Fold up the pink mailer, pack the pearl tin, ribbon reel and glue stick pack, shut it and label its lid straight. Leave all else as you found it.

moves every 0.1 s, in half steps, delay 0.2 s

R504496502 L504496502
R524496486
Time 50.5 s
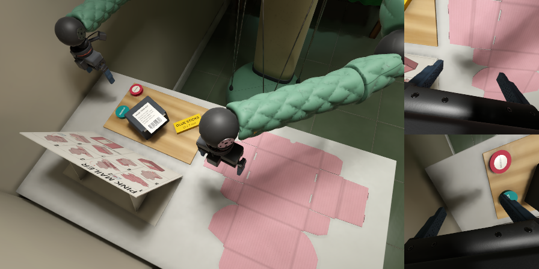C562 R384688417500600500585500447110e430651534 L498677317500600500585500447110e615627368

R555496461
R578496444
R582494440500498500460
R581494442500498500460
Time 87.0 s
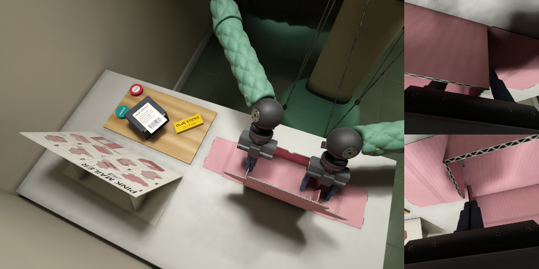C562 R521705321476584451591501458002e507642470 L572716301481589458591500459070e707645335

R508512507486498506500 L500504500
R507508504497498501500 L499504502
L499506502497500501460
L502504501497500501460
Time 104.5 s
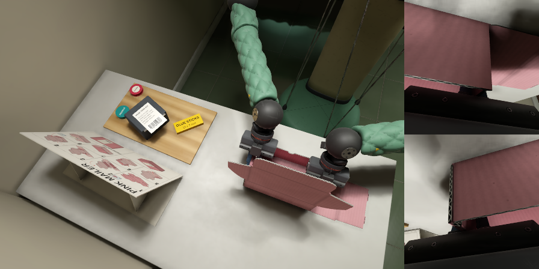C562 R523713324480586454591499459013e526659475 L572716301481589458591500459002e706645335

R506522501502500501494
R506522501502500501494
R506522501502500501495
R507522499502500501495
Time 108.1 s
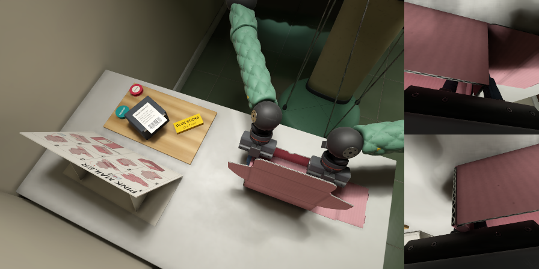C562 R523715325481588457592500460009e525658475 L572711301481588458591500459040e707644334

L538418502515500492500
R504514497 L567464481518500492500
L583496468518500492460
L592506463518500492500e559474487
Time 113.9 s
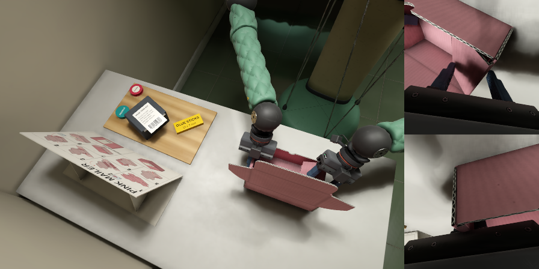C562 R523715324481588457592500461009e525658474 L569707304453581465587534463052e717656350

L511508497486500467490
L511498497487500470477
L514492496493500480500
L507488499
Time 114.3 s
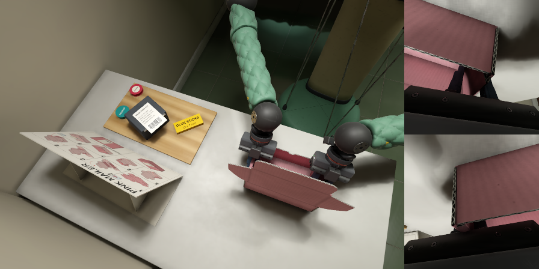C562 R523715324481588457592500460009e525658474 L572710303476586455592506461022e709655347

L507490499
L505494498
R503514499494502506500 L503508499500500500497
L503522499e491500500
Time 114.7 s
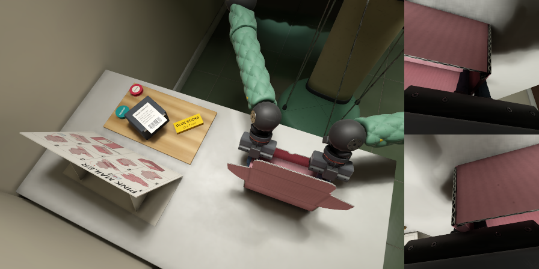C562 R523715324482588456592499461009e525658474 L573709302481587454592500461010e708654347

L502528501
L502532501
L502530501
L502524501502500501495
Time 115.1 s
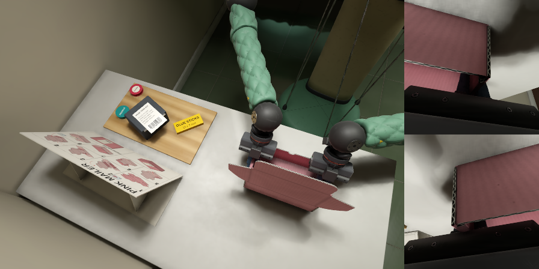C562 R523715324481588457592500460009e525658473 L573713302480586453592500461009e708654347

L502524501502500501495
hold
hold
L502526501500500500500
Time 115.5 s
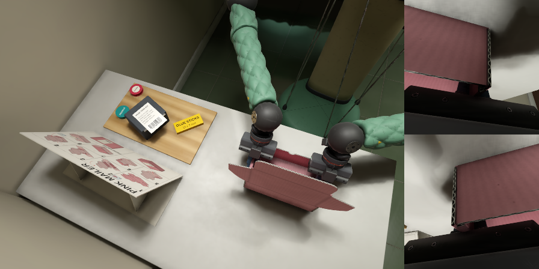C562 R523715324481588457592500460009e525658473 L573713302480587454592500461008e708655347

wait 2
L500534500500500500508
L501542498
L500546496
L498550495
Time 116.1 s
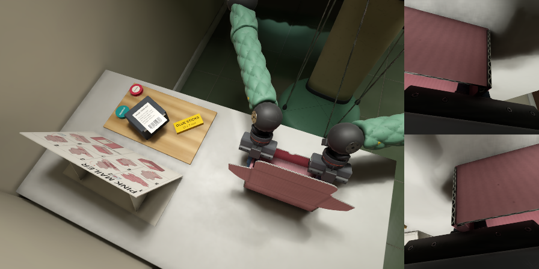C562 R523715324481588457592500460009e525658473 L573714302482588456592500461010e707655347

L498550495
hold
R499500497500500500500 L499500497500500500500
hold
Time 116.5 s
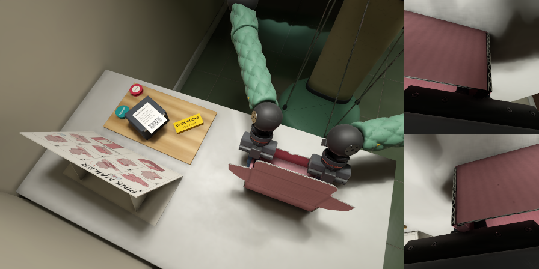C562 R523715324481588457592500460009e526658472 L573715303482589458592500461009e706655347

R500500500
L504502505
hold
L504502505496500503490
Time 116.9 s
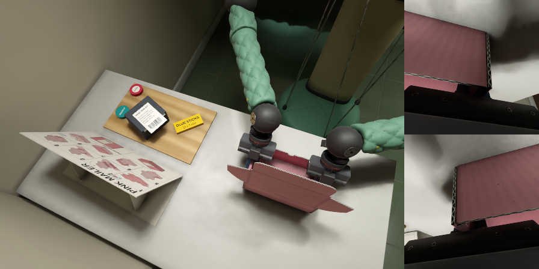C562 R522715323481589458592500460009e525658473 L573715302483590459592499461009e706655347

R505506507496500503500
R509514509494500503500 L503504504497500501507
R509518509492500502500 L504502502495498502500
L505500503488498505500
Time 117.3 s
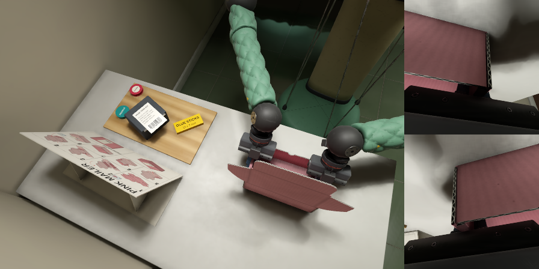C562 R522714324481588457592500460009e525658474 L573715302482589458592500460009e707655347

L506506501487498507500
L503516499
L503520499
hold
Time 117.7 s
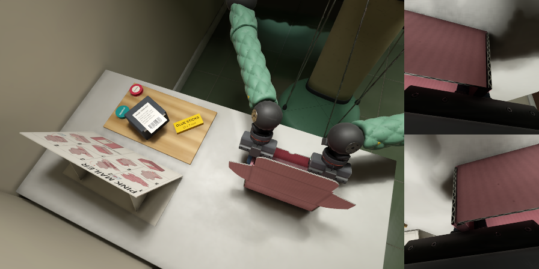C562 R523714324481587455592500460009e525658475 L573714303481587455592500461009e708655348

L504520500
R504520505494500503500
hold
hold
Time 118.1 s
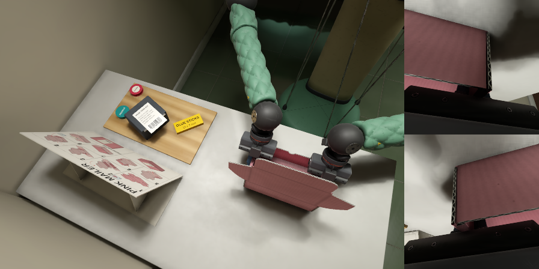C562 R523714324481588457592500460009e525658474 L573714303481588456592500461009e708655348

L504524500
L505532498
L505544496
L506558497e497510514
R505516503 L506562497
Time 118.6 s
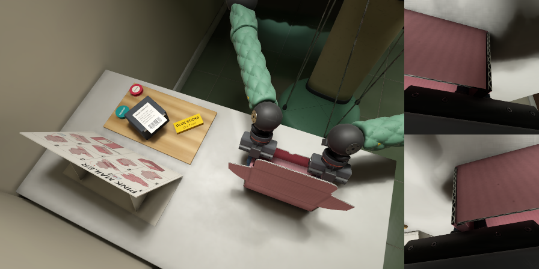C562 R523715325481589458592500460009e525658473 L573715303481588457592501460009e707655348

hold
R499502497500500500500 L499502497500500500500
hold
hold
